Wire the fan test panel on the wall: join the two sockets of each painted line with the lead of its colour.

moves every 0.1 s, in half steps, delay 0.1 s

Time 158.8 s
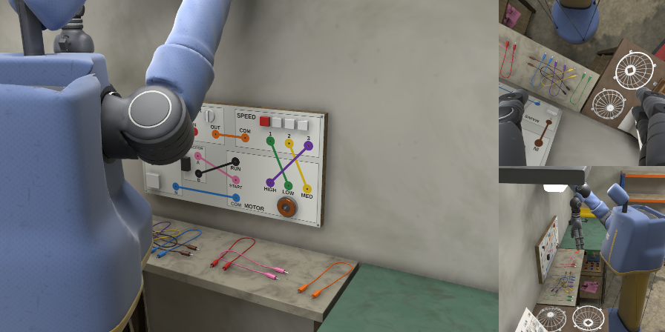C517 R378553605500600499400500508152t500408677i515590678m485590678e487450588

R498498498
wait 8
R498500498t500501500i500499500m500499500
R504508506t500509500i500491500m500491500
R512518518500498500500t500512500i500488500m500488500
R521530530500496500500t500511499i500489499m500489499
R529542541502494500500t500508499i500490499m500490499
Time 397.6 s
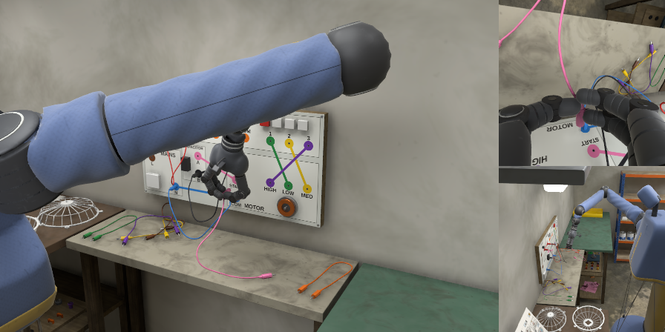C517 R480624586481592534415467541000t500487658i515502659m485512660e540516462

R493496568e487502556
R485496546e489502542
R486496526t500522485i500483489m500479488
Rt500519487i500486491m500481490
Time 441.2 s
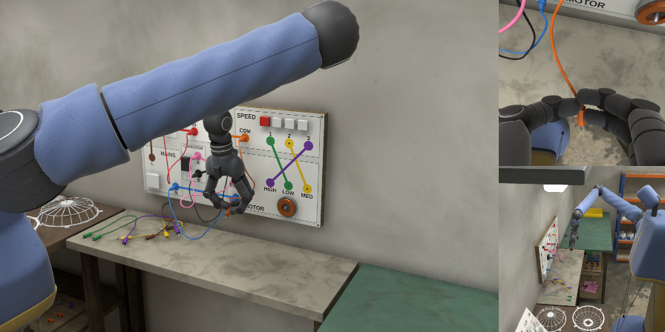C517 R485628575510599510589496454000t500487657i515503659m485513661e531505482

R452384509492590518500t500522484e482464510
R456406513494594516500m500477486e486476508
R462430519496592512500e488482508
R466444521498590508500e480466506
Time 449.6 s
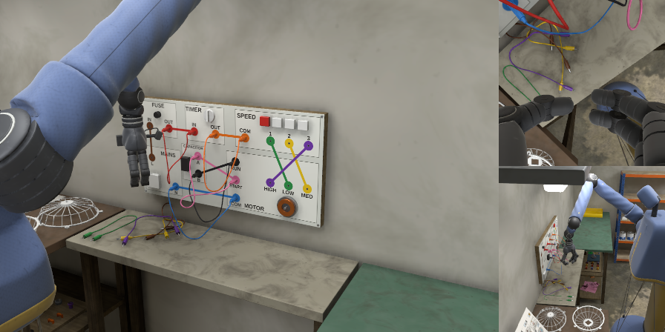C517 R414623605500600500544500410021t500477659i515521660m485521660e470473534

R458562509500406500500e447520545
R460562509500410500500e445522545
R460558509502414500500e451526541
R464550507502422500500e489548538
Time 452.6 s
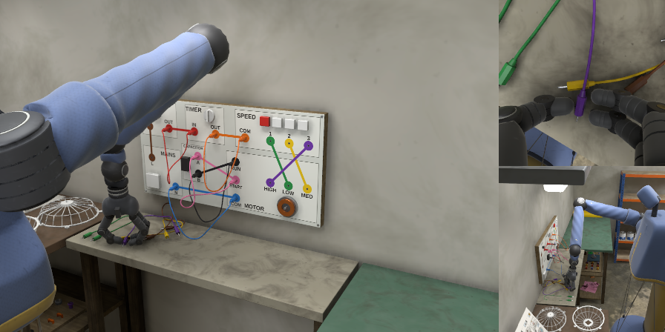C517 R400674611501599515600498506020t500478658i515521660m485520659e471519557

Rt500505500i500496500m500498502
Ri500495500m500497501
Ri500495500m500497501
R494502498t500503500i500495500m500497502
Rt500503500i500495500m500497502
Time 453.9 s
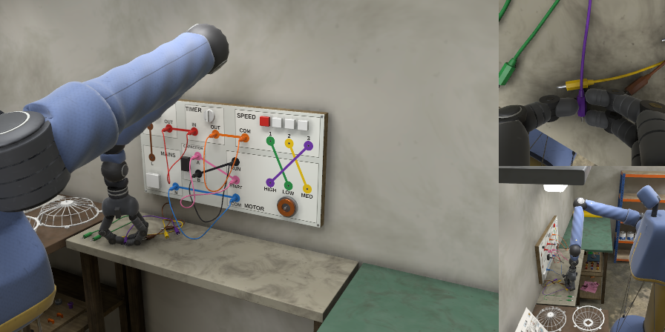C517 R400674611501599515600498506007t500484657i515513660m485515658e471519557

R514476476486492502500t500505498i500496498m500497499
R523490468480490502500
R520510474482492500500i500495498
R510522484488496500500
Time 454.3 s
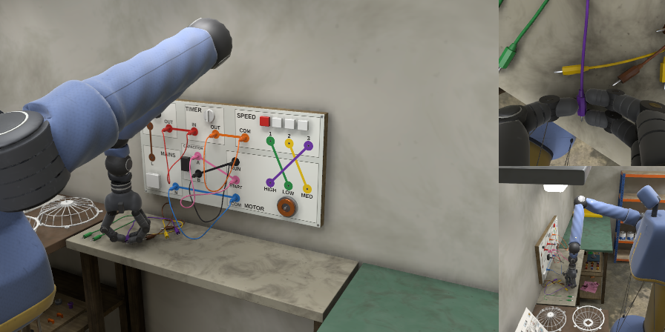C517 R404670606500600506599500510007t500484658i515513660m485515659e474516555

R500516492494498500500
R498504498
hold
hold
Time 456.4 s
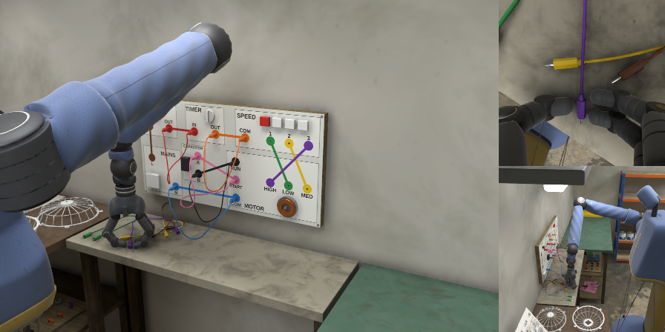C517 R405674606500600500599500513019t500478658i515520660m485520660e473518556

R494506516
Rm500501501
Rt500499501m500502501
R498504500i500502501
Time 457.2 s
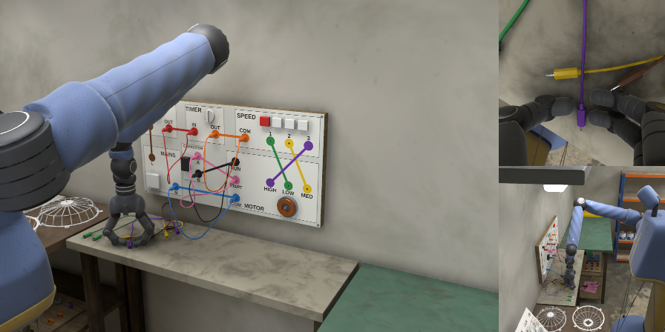C517 R405674609500600500599500513013t500481658i515517660m485517660e472519557

Rt500503500i500495500m500496500
Rt500503500i500495500m500496500
Rt500498500i500495500m500500501
Ri500496501
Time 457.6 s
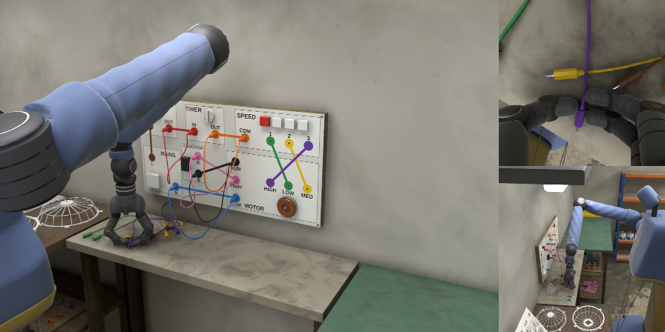C517 R405674609500600500599500513008t500484658i515513660m485515659e471519557

Ri500495501
Rt500499501m500502501
Ri500495501
Ri500495501
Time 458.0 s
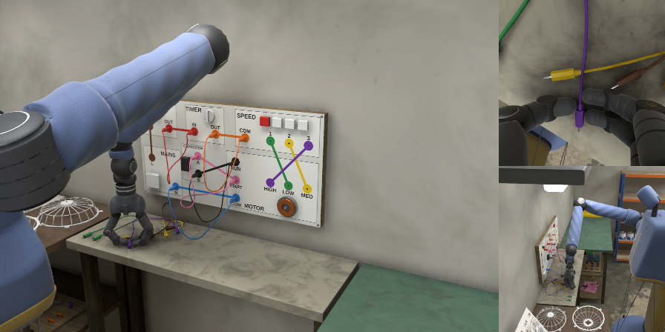C517 R405674609500600500599500512008t500481658i515509660m485515659e472519557

Ri500495500
Rt500505498i500498498m500497499
Rt500514493i500491494m500489495
Rt500522486i500485489m500482490
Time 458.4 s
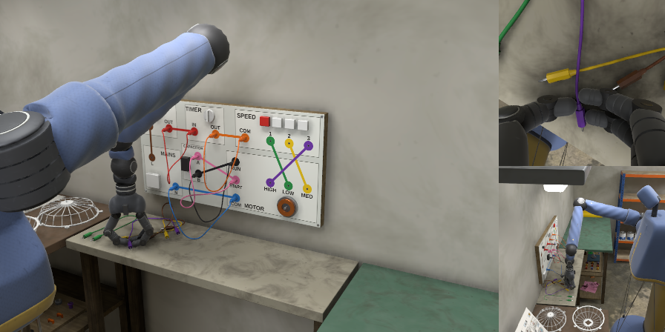C517 R405674609500600500599500512004t500483657i515505659m485515659e472519557

Rt500522486i500483489m500480490
R496492498
R496474498t500519489
R494452504500506500500t500518489i500486491
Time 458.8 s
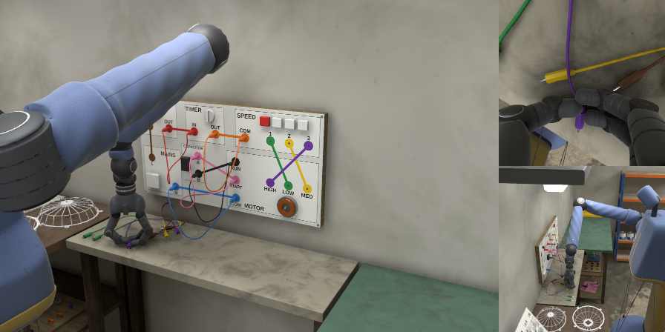C517 R405673609500600500599500513000t500489655i515501657m485513659e471519557

R488430514500512500500t500515491i500488493m500483492e494458490
R480416526500522500500t500512493i500490494m500485493
R469412537498534500500t500510495i500493496m500488495
R463416547498542500500t500510495
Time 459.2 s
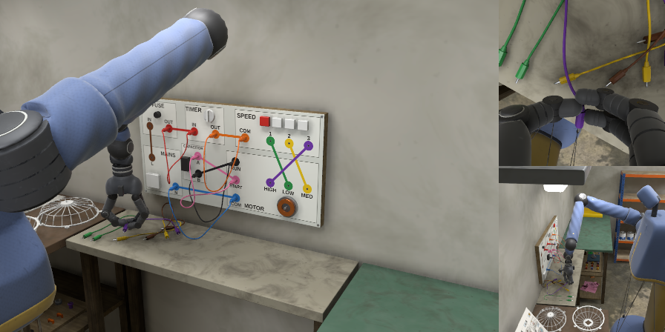C517 R402658613499600500600501499000t500489656i515501658m485513660e471510555

R459418553500546500500t500512493i500491494m500486493
R459420555500548500500t500515492i500489493m500484492
R457420555500548500500t500517489i500487491m500482490
R459420553500554500500t500519488i500485490m500480489
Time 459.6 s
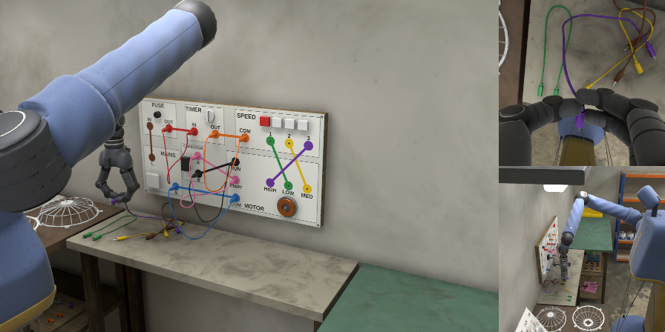C517 R393640625499600500593501464000t500489657i515501659m485513660e464505556

R461416551500562500500t500521485i500483488m500478487e456484513
R465414547498570502500
R469412543498578502500
R473416537498584504500e476492506
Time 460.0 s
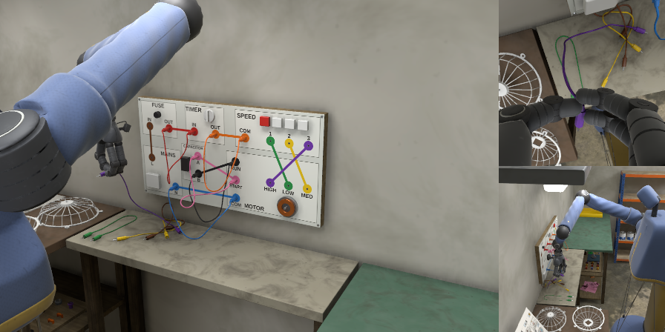C517 R386621636498600499564500423000t500489657i515501659m485513660e456501558

R475416534500586504500e470472499
R477418530500586504500e478476498
R480418524502586506500e486476494
R488420518502588506500e492470488
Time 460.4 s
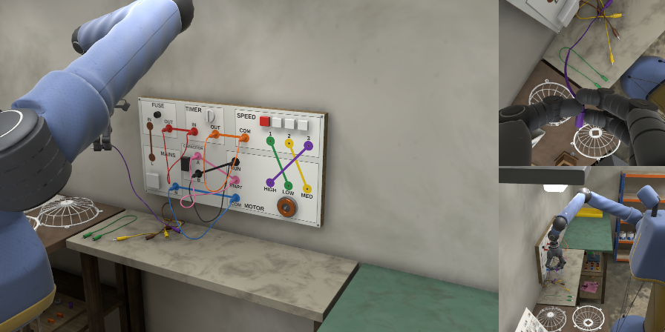C517 R380601644494600501495501400000t500489657i515501659m485513660e451494557

R494418512502588506500e502476486
R500418502504586506500
R506420492504586506500
R510420488506586504500
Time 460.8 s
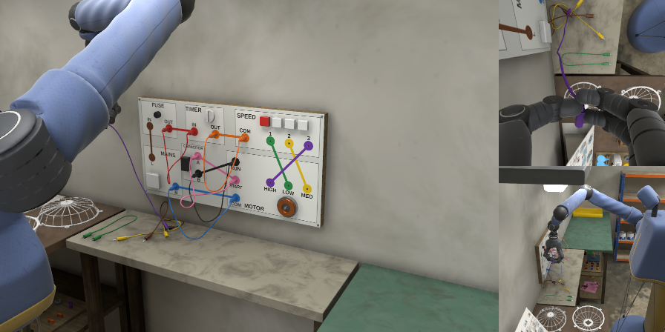C517 R380585646493599507441502420000t500489657i515502659m485513660e452490554

R512424484506582502500e509458472
R514426478506580502500e501440464
R517424472506582502500e491424454
R521428468504582502500e473406441
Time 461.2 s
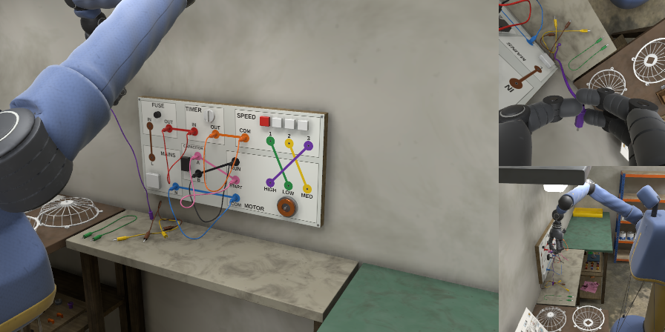C517 R384569642497599515404502471000t500489657i515502659m485513660e456481547

R525430462504578500500e459394431
R525438462504568498500e453402433
R521452470502552498500e459430449
R514470480500536500500e471460469
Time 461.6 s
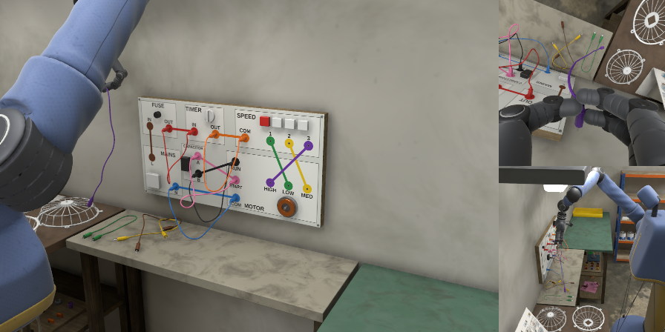C517 R390554634507598518403502526000t500489657i515502659m485513660e449459532

R506486492500518500500e486484488
Re494498500
Rt500518488i500485489m500481489
Rt500515491i500487492m500484492
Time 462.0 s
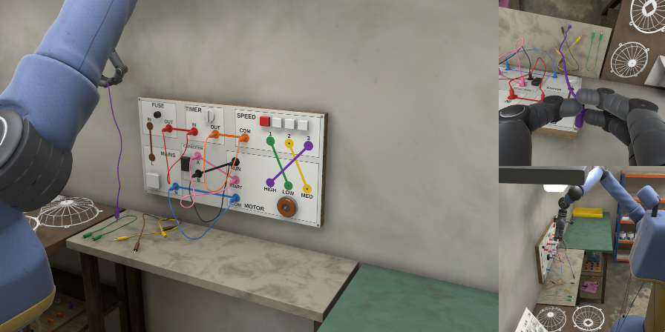C517 R392552633509598517407502537000t500489657i515502659m485513660e445453527

Rt500512493i500490494m500486493
Rt500509495i500492495m500489495
R494498498
R494498498
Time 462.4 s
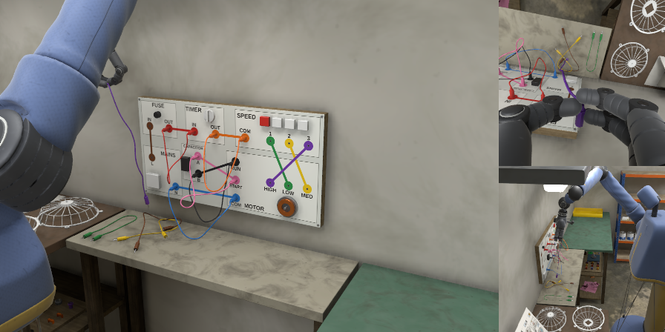C517 R391552633509598517407502537000t500488657i515502660m485513661e445453527

hold
R496498498
hold
hold
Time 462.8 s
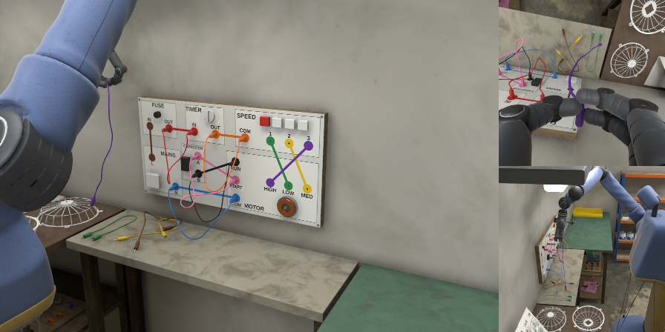C517 R391552632509598517407502537000t500488657i515502660m485513661e445453527

hold
hold
hold
hold
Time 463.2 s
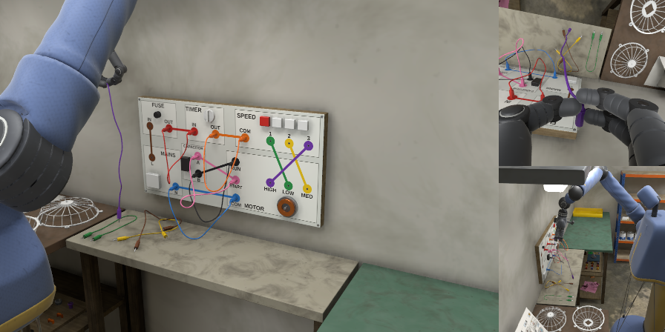C517 R391552632509598517407502537000t500488658i515502660m485513661e445453527

hold
hold
hold
hold
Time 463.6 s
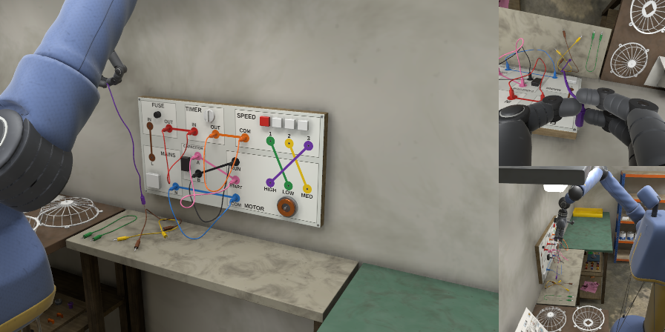C517 R391552632509598517407502537000t500488658i515502660m485513661e445453527

hold
hold
hold
hold
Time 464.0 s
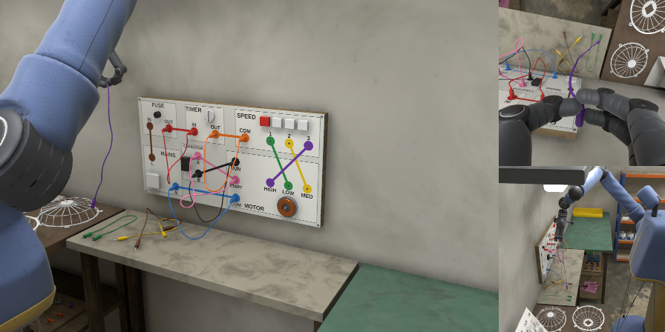C517 R391552632509598517407502537000t500488658i515502660m485513661e445453527

hold
hold
hold
hold
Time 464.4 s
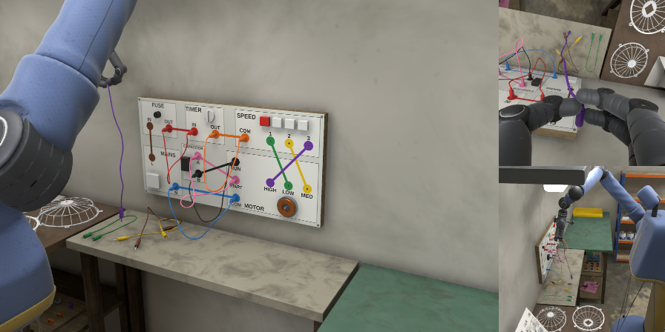C517 R391552632509598517407502537000t500488658i515502660m485513661e445453527

hold
hold
hold
hold
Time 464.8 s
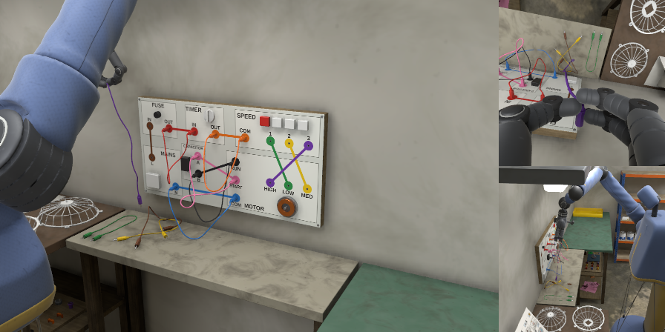C517 R391552632509598517407502537000t500488658i515502660m485513661e445453527

hold
hold
hold
hold
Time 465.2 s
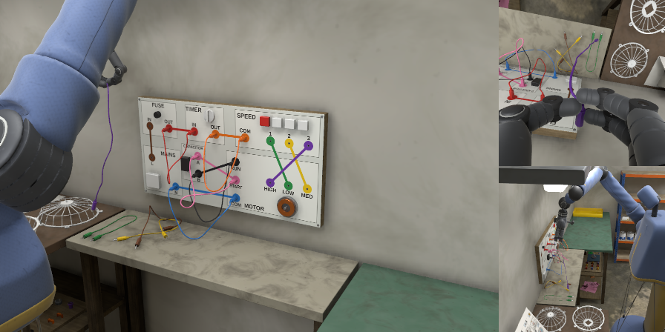C517 R391552632509598517407502537000t500488658i515502660m485513661e445453527

hold
hold
hold
hold
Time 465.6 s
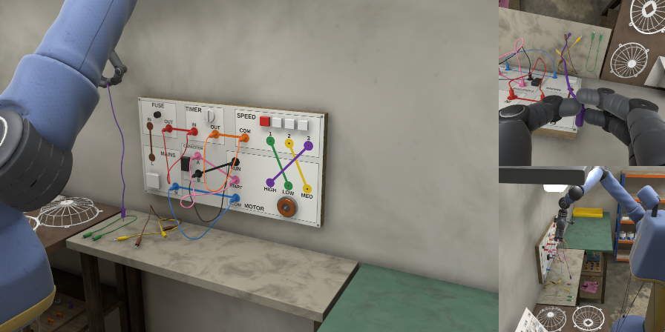C517 R391552632509598517407502537000t500488658i515502660m485513661e445453527

hold
hold
hold
hold
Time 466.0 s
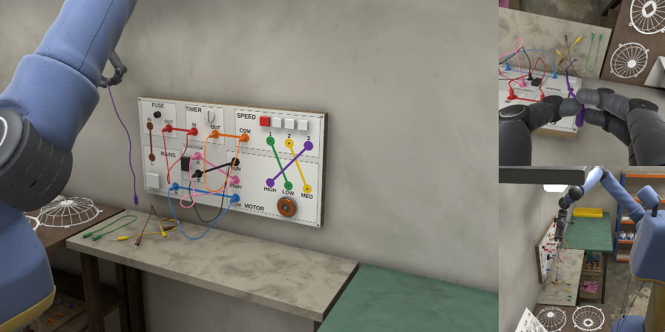C517 R391552632509598517407502537000t500488658i515502660m485513661e445453527

hold
hold
hold
hold
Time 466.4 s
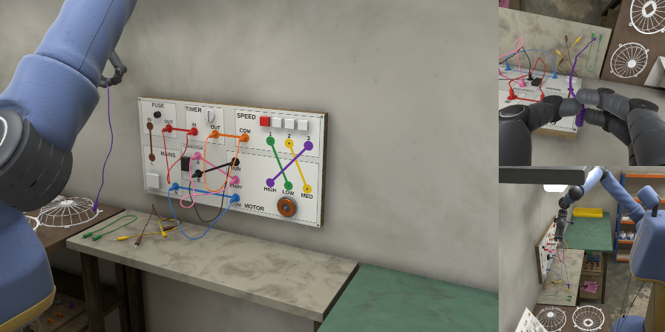C517 R391552632509598517407502537000t500488658i515502660m485513661e445453527

hold
hold
hold
hold
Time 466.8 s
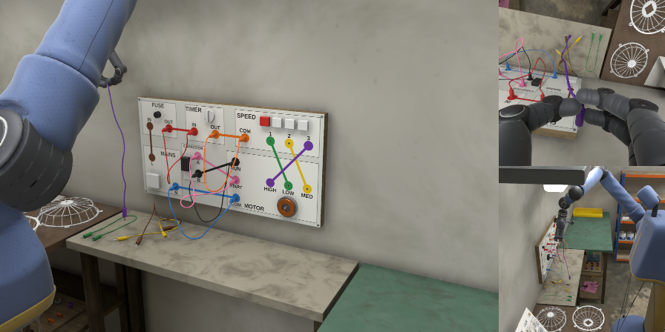C517 R391552632509598517407502537000t500488658i515502660m485513661e445453527

hold
hold
hold
hold
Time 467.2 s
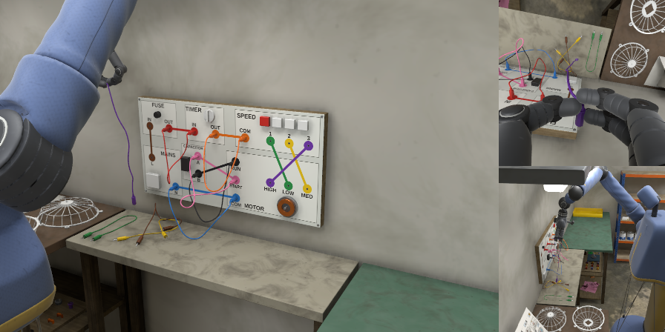C517 R391552632509598517407502537000t500488658i515502660m485513661e445453527

hold
hold
hold
hold
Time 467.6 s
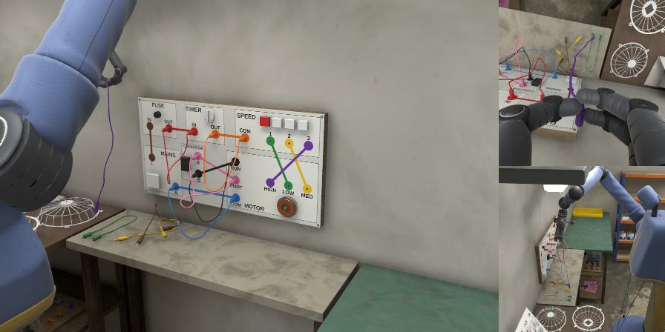C517 R391552632509598517407502537000t500488658i515502660m485513661e445453527

hold
hold
hold
hold
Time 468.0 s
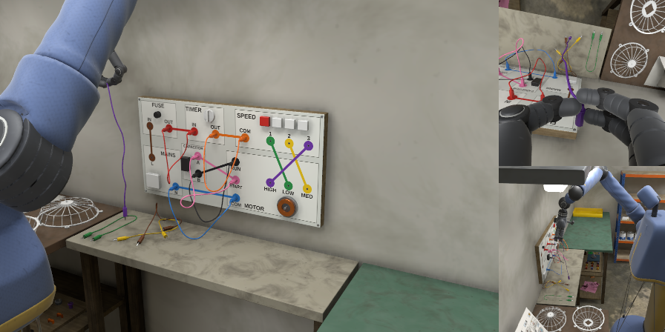C517 R391552632509598517407502537000t500488658i515502660m485513661e445453527

hold
hold
hold
hold
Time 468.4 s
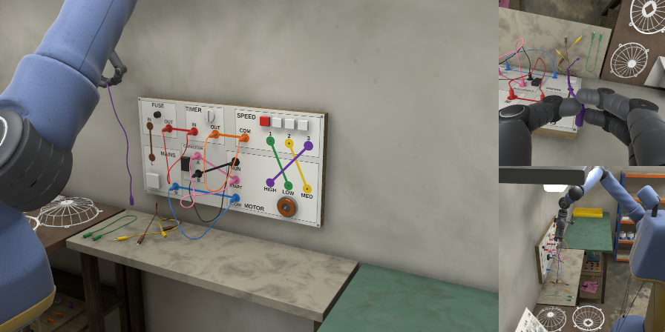C517 R391552632509598517407502537000t500488658i515502660m485513661e445453527

hold
hold
hold
hold
